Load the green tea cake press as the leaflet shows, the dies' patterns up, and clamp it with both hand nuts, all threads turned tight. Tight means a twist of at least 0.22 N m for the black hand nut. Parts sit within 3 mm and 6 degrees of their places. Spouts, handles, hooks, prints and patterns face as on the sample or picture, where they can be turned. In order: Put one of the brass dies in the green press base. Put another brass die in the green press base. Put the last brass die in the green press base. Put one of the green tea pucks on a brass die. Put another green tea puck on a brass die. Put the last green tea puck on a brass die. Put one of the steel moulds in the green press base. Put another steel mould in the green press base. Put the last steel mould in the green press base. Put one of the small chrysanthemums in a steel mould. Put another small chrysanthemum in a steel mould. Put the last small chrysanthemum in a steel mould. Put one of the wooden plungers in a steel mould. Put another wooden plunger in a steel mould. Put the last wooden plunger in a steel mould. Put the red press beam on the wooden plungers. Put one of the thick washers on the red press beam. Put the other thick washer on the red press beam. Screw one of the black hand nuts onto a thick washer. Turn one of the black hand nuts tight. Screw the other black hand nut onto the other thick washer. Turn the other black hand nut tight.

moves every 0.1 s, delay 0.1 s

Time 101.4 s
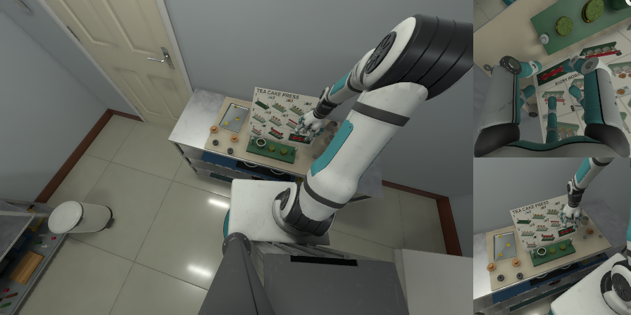C566 R590679368499600500510500599066t500459647i539487646m524533647r476533647l462487647e562538308

R554494504500503499500
R554496506500503499500
R554497509500504499500
R553499513500504499500
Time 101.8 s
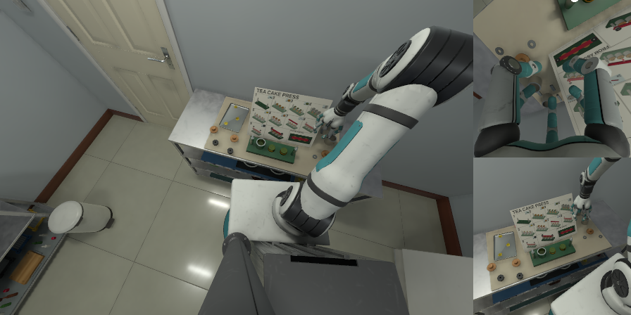C566 R613677371499600500515500599066t500459647i539487646m524533647r476533647l462487647e572542310

R551501517500503500500
R546505525500503500500
R541509532500503499500
R536514536501503499500
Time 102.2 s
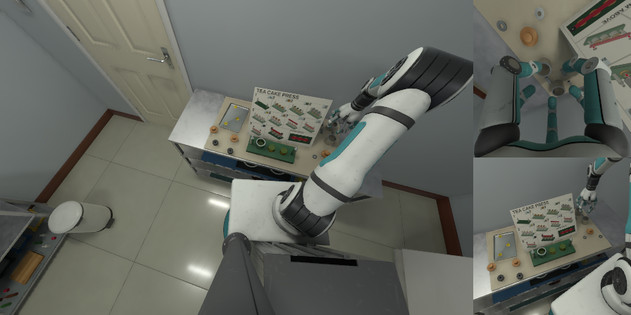C566 R636679382499600499521501598066t500459647i539487646m524533647r476533647l462487647e585557318

R532519537501503499500
R527525537501504499500
R522529536501503499500
R516530530501503499500
